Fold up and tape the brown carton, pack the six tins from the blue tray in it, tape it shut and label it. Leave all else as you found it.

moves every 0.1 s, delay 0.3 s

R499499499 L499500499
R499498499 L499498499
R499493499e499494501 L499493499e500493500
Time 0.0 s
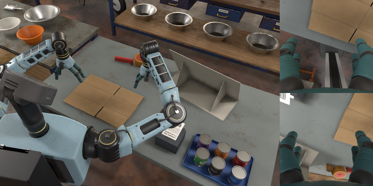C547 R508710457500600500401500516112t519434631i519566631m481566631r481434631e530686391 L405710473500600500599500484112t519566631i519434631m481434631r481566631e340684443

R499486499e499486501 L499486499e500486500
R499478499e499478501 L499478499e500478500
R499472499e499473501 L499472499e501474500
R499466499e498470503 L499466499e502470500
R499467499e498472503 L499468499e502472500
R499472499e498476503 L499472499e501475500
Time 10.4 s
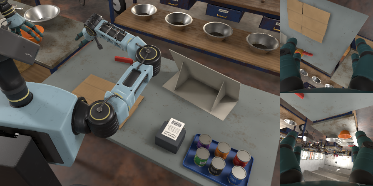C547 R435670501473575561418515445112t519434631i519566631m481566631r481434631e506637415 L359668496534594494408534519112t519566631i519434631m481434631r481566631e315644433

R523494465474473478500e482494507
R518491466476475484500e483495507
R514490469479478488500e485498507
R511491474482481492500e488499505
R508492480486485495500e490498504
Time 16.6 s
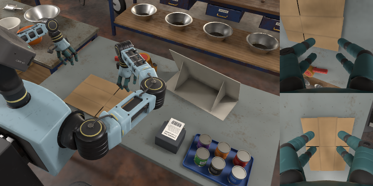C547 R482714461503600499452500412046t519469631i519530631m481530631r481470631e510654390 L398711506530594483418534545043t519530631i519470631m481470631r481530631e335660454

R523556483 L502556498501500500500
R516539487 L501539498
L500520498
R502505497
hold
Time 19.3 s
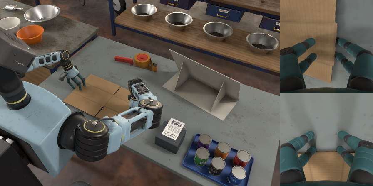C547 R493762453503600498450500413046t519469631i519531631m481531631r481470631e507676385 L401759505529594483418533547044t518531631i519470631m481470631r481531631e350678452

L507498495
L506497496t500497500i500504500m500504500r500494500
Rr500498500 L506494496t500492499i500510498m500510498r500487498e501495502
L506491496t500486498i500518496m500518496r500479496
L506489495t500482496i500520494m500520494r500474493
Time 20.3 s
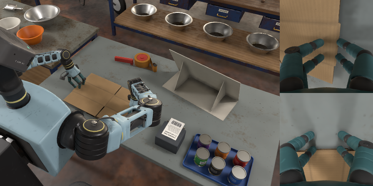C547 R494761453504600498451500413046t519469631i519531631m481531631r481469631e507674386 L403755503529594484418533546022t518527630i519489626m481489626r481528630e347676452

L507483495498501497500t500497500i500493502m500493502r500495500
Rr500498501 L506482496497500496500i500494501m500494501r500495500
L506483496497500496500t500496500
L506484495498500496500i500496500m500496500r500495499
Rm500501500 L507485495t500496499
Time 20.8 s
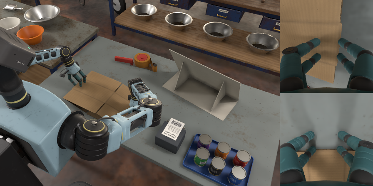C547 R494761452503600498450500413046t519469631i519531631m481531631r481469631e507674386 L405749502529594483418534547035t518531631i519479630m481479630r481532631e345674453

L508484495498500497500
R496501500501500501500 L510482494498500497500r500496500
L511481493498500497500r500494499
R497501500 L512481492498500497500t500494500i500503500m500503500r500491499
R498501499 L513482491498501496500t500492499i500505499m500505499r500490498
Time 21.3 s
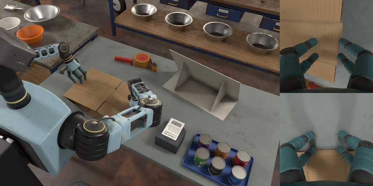C547 R494761453503600498450500413046t519469631i519531631m481531631r481469631e507674386 L407742501533593481420538546041t518532631i519474630m481474630r481533631e343672453

R499501499500501501500 L514483491r500490499
R500500499 L513486491498501497500t500495500i500502500m500502500r500492500
L511492493i500499500m500499500r500495500
R499500499500500501500 Li500498501m500498501
Lr500496500
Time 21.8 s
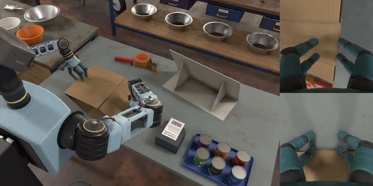C547 R494762452503600499451500413046t519469631i519531631m481531631r481469631e508674385 L411734499536591480421542545035t518529631i519478630m481478630r481530630e341670453

Rr500498500 Lt500498500i500498501m500498501r500497500
Rr500498500
R499500499 L507499494i500498500m500498500r500497500
R500500499501500501500 L512493491
R501499498 L517489488e504495503
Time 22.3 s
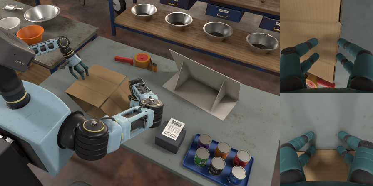C547 R494762452502600499451500413046t519469631i519531631m481531631r481469631e508674385 L412731498537590479421543545037t518529631i519476631m481476631r481530631e341669454

L521487487
R500498499501501502500 L522487486r500497500
R499496500502501503500 L523488486
R499495500503500506500 L523490485499500499500
R499495500504500508500r500499500 L524492485t501500500i500496500m500496500r500498500
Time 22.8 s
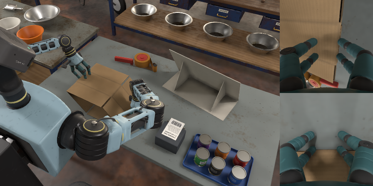C547 R495762452501600499451500413046t519469631i519531631m481531631r481468631e509674384 L417727496537591479421542545039t518530631i519474631m481474631r481531631e342668454

R499497500505500510500 L524494484
R499497500506500511500m500499500 L524496484t500499500i500501500m500501500r500498500
R500497499507500511500m500499500r500501499 L522494485500500499500i500502500m500502500
R501497498507501511500 L521493485
R500497497506501510500r500501500 L522496485501500500500
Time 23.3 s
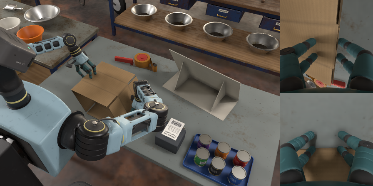C547 R495761452492600504451500413046t519469631i519531631m481532631r481468631e512675381 L426723490537591478421542545042t519530631i519472631m481472631r481530631e345667455

R501497498506500510500 L522498486
R501498498506500510500 L522500487
R502498498506500511500 L522500487501500502500
R504487496501501509500 L520500487
R509466491492502505500 L514500490501500502500
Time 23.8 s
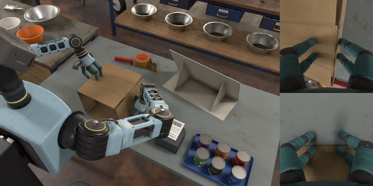C547 R495760452477596513450500413046t519469631i519531631m481531631r481469631e516676375 L436721485537591479421542545043t519531631i519472631m481472631r481531631e350667456

R514447488484503501500 L509500493501500501500
R516437486480503499500e507468511 L505500495501500501500
R516434485478504499500e504467515 L504501496501500501500
R515434484477505499500e501468516 L505501496
R509437485479510498500e501471511 L507501495501500502500
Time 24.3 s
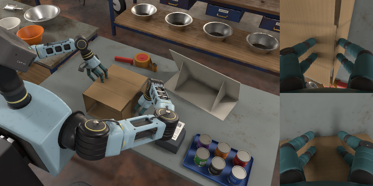C547 R498748449468595507448489415046t519469631i519531631m481531631r481469631e519674371 L443721481535592480421540546042t519530631i519472631m481472631r481531631e355668457

R498444487483517495500 L509502494
R487453489488523493500 L511503493502500503500e514496501
R480463491492526492500 L514504491502500503500
R476470493495528491500 L516506489502500504500
R474475494497528491500 L520508487502500504500
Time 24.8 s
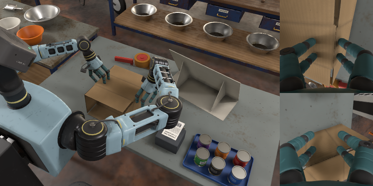C547 R502721443471595486435470430046t519469631i519531631m481531631r481469631e522660375 L446721479533592481420538546043t519530631i519471631m481471631r481531631e358667457

R473477495498529490500 L521510487503500505500
R472478494499528491500 L522512486503500505500t500497500r500497500
R472481493500528491500 L521514487504500506500i500505500m500506500r500496500
R472487490502528491500 L521516487504500506500i500506500
R472495486505527490500 L519516488504500505500t500501500i500502500m500502500r500499500
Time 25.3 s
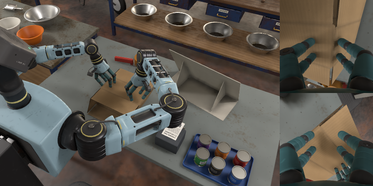C547 R492709440480597491409478465046t519469631i519531631m481531631r481469631e525654372 L454723475528595483418533547044t519530631i519469631m481469631r481530631e366667457

R473505482509526489500e505495491 L515515490503499505500r500501500
R473514478512524488500 L510511493t500502500i500499500m500499500r500503500
R474522474515522487500 L506507495
R474527471516520487500 L503503497501500501500t500501500
R475529471517519487500 Lm500501499
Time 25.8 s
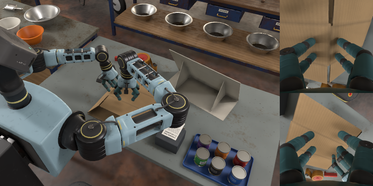C547 R480707435494600504400494503046t519469631i519531631m481531631r481469631e526651370 L463730470521597487416524548042t519529631i519470631m481470631r481528631e377668454

R475530471518519487500 L496497501500500500500
R475530471518520487500 L490492504499500498500i500499499
R477530474520518488500 L483487509498500496500
R481530477522516489500 L477484512497500494500e473495509
R487530483525512490500 L474484514497500494500m500499501
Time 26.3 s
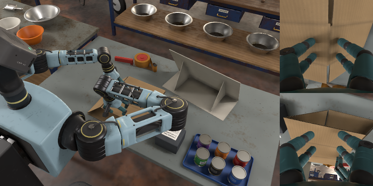C547 R471719424519594528406509533046t519469631i519531631m481531631r481469631e526655369 L464730469520597488415523548043t519530631i519470631m481470631r481530631e380668453

R494529488528507491500 L473485514497500495500i500500501
R501528493529503492500 L474488514497500495500
R507527498529499493500 L475490514497500495500
R511526501529497494500e495525489 L476492513497500496500i500501500
R513525503529495494500e497529480 L477494512497501496500
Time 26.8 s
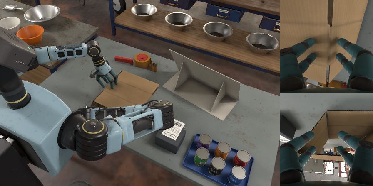C547 R465731416539575553416506554046t519469631i519531631m481531631r481469631e517669378 L454724475527595485418531547044t519530631i519469631m481469631r481530631e368667456

R511521502524496495500e499527478 L479496510497501497500
R507512500515497496500e499517485 L483498508498500497500
L488498505
R502501500
hold
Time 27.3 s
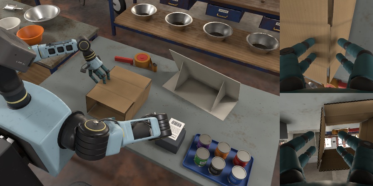C547 R469741418541545579414491550046t519469631i519531631m481531631r481469631e514681373 L444721480534592480420539546044t519530631i519470631m481469631r481530631e358667457

L500500499
hold
hold
hold
Lm500501499
R499500499 L499500499
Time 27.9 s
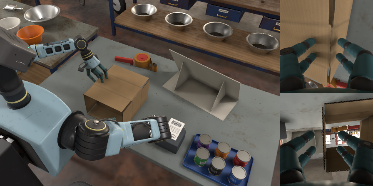C547 R470742418541542581413491549046t519469631i519531631m481531631r481469631e514683371 L442721481535592480420540545043t519530631i519470631m481470631r481530631e355667457

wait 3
R504502502500501499500t500506500i500494500m500494500r500506500
R508504505499501499500t500502500i500497499m500496499r500504499e503501493
R512504513499501499500t500510498i500484496m500484496r500516496e506501489 Lm500500501
R514502519t500505500i500495500m500495500r500505500e508500486
R515500523i500497501m500496501r500503501e508499487
R515499524t500502501i500500502m500499502r500501502
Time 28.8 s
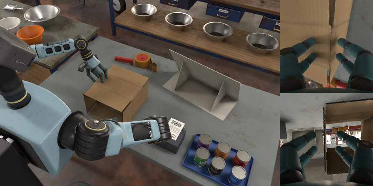C547 R471743419543542580414492550039t519472631i519527631m481527631r481472631e514683371 L442721481535592480420540545043t519530631i519470631m481470631r481530631e355667457

R513500520t500503499i500495499m500495499r500505499 Li500499500
R509500515t500513496i500480493m500480493r500520493
R505499508t500503499i500494498m500494498r500506498
R502499503t500508498i500487496m500487496r500513496
Rt500495503i500510504m500510504r500490504 Lm500500499
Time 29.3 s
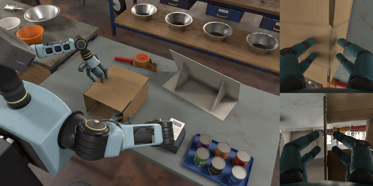C547 R477743429543542580414492550024t519479630i519519630m481519631r481481630e517682367 L442721481535592480420540545043t519530631i519470631m481470631r481530631e355667457

Rr500489504
Rm500512504r500487504
Rt500504500i500498501m500498501r500502501 Lt500495500i500505500m500505500r500495500
Rt500505500i500496500m500495500r500505500 Lm500504500
Rt500505500i500495500 Lt500495500m500504500r500495500
